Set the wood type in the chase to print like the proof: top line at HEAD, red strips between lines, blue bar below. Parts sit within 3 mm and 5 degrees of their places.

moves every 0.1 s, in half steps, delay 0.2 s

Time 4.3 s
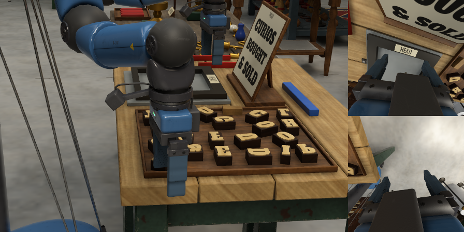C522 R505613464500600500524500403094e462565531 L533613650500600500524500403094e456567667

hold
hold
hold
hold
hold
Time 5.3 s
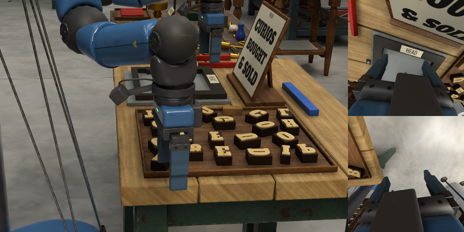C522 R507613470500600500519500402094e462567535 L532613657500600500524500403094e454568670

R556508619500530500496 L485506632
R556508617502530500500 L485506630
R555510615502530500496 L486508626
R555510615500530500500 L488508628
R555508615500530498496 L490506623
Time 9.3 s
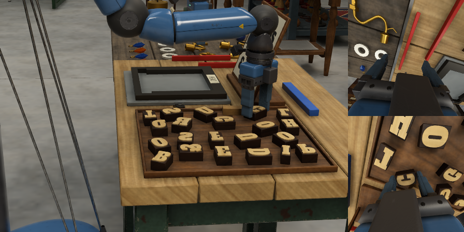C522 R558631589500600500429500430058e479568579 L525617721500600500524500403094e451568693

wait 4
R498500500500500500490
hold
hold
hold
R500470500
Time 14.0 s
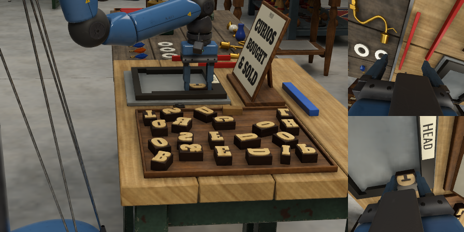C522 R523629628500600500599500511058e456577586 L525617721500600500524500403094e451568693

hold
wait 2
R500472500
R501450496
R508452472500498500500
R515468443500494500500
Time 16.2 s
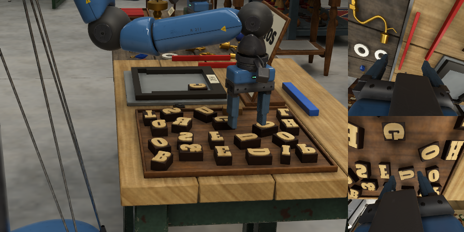C522 R548621544500600500595500532060e471572564 L525617721500600500524500403094e451568693

R500500502
hold
hold
R501518504
R499534508
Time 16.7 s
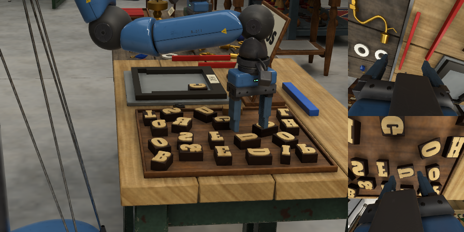C522 R548622544500600500594500533060e471572564 L525617721500600500524500403094e451568693

R497538507
R498532502500500500482
R500520500
hold
hold
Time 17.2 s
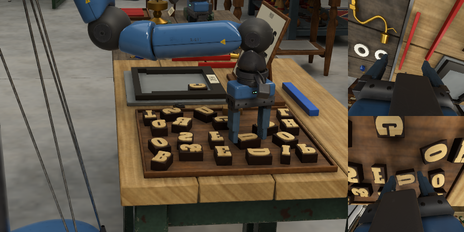C522 R548630545500600500594500533060e470572564 L525617721500600500524500403094e451568693

hold
hold
hold
R500470500500500500490
R499444504500504500500
R493446521500522500500
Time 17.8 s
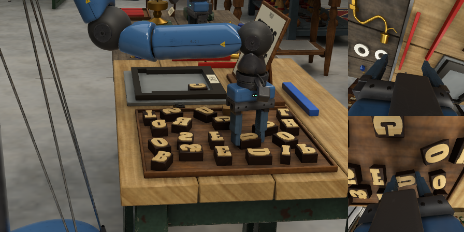C522 R548630545500600500594500533049e470572564 L525617721500600500524500403094e451568693

R487462543500542500500
R483476568500568502500
R477488585500588502500
R474496591500594500500
R474500591500594500500
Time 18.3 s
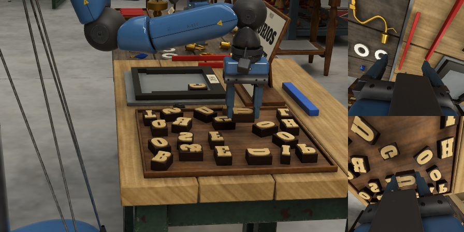C522 R545619556500600500600500492049e468574567 L525617721500600500524500403094e451568693

R476500589502594500500
R476500589502594500500
R474500587502594500500
R474500589502594500500
R476500589502594500500
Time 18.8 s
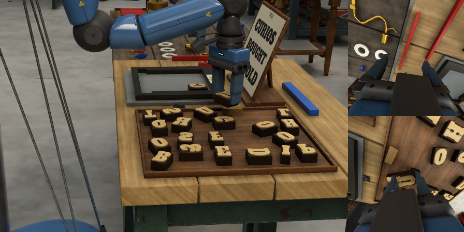C522 R538619582500600499556499417049e460576574 L525617721500600500524500403094e451568693

R476500589502594502500
R476500589502594502500
R476500589500592500500
R476500589500592500500
R476500587502594500500
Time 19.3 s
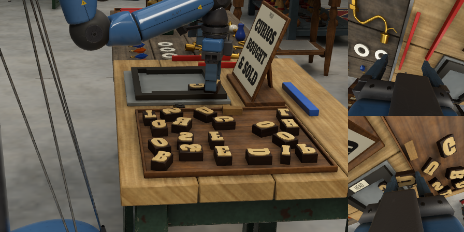C522 R531619607500600499469499405049e457577580 L525617721500600500524500403094e451568693

R476500589502596500500
R476500589502594500500
R479504580502584500500
R483508559502564500500
R490508536500540500500
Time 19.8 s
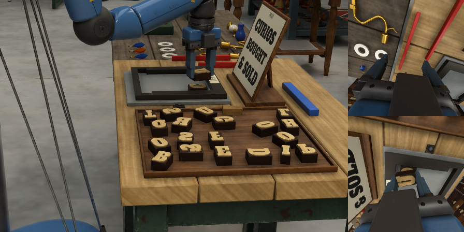C522 R524619631500600500407500464049e458576587 L525617721500600500524500403094e451568693

R496506515500518500500
hold
hold
hold
hold
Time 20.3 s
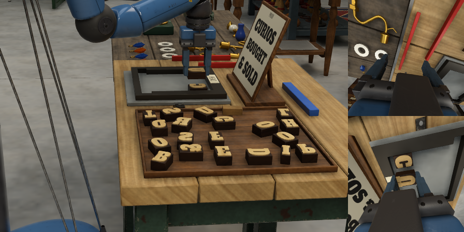C522 R522621638500600500401500489049e459575591 L525617721500600500524500403094e451568693

R498518500
R498536500
R500536500
R499526496
R499518494
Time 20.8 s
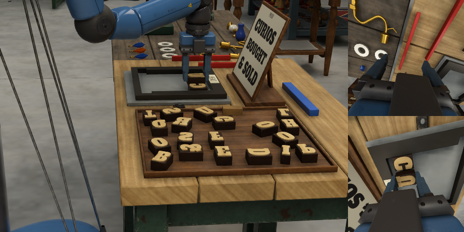C522 R522626638500600500401500488049e459575590 L525617721500600500524500403094e451568693

R501510494502500500510
R501502494500500500505
hold
R500500498
hold
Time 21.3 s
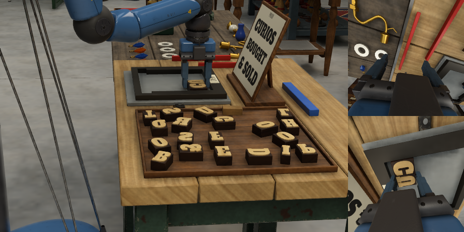C522 R522629637500600500401500488055e458575590 L525617721500600500524500403094e451568693

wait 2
R500472500
R499448496
R495452472500488500500
R490468441500472500500
R486482405500456500500
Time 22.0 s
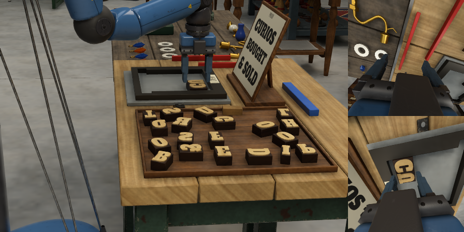C522 R522624637500600500401500488054e458575590 L525617721500600500524500403094e451568693

R482492379500444502503
R479496370500438500500
R478498368498438500500
R480500367498438500500
R483502369498438500503
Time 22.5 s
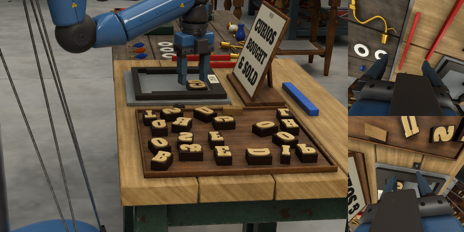C522 R518619610500600501415501447054e447579578 L525617721500600500524500403094e451568693

R481506369498438500500
R481508373498442500500
R486512401498454500500
R491518435498470500500
R497514468498484498500
